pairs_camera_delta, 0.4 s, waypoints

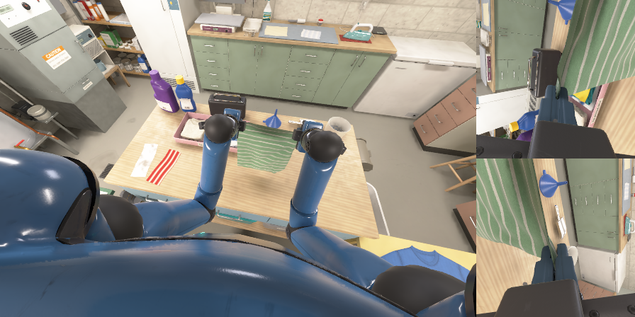R 232 -97 587, 12 -31 94, 14 -93 -32, 6. L -1 -144 618, 22 -30 93, -15 93 34, 2. Base. Camera 851, 0 -53 -85

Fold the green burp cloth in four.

R: position x=+0 y=+0 z=+0 rotation rx=+0.3 ry=+0.1 rz=+0.6 grip=-6 | L: position x=+0 y=+0 z=+0 rotation rx=+0.0 ry=+0.0 rz=+0.0 grip=-2 | base forward=-13 left=-1 turn_left=+0.0
